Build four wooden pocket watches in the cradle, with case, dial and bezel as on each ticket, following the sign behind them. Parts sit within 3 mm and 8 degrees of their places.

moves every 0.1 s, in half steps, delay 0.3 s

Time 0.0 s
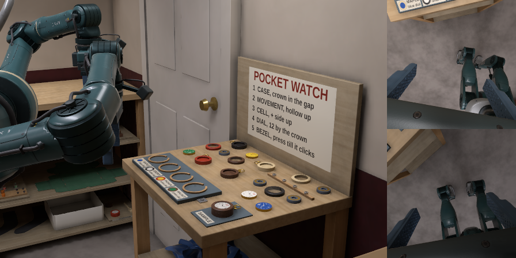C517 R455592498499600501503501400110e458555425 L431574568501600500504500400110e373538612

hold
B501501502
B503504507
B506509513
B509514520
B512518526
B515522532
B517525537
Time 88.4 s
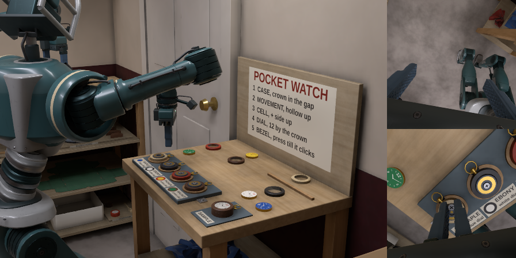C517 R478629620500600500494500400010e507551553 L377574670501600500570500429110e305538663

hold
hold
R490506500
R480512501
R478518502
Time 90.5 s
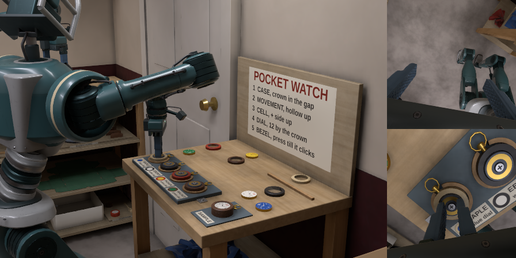C517 R470638621499600500494500400017e506555560 L377574670501600500570500429110e305538663

R504476505500502500537
R522472521500518500500e494482502
R546476540500536500500
R565486560500554500500
R577496571500566500500
R576506570500566500500
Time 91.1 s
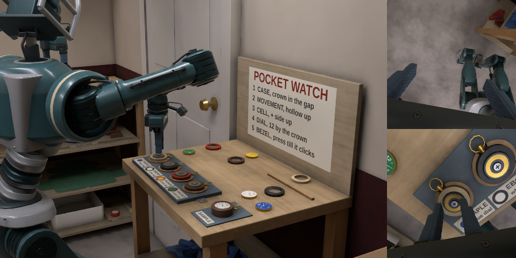C517 R473634623500600500488500401032e505553560 L377574670501600500570500429110e305538663

R568512563500562500500
R550518547500548500500
R533520530502532499500
R517512514502516499500
hold
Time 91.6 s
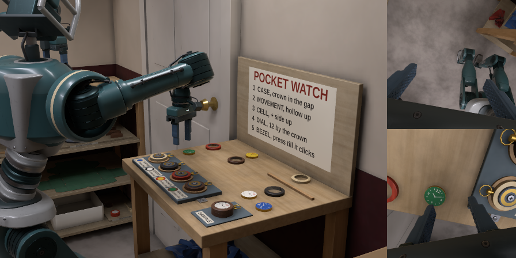C517 R492633641499600500436499423054e502557569 L377574670501600500570500429110e305538663

hold
R500500500
R500504500
R500518500
R498532501
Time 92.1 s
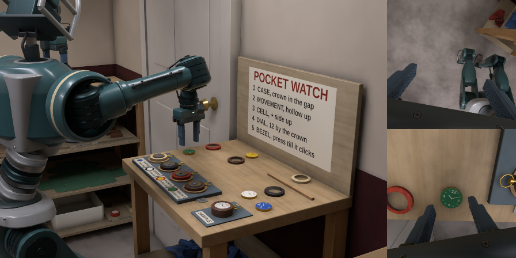C517 R496636645499600500425500434054e501560573 L377574670501600500570500429110e305538663

R498538501500502500500
R500534500e496508508
R500522500e498506504
R500510500500498500478e500506503
hold
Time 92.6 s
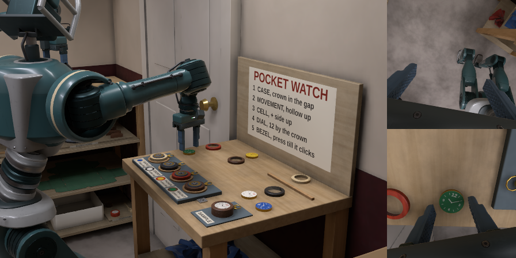C517 R496643646499600500425500434054e501563574 L377574670501600500570500429110e305538663

R500502500
hold
R500498500
R500488500
R500474497500498500500
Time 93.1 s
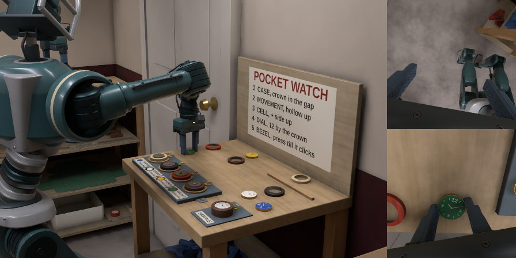C517 R496645646499600500425500434043e501564575 L377574670501600500570500429110e305538663

R502456480500484500500
R504446458500466500500
R508450428500448500500
R510460406500436500500
R510470396500432500500
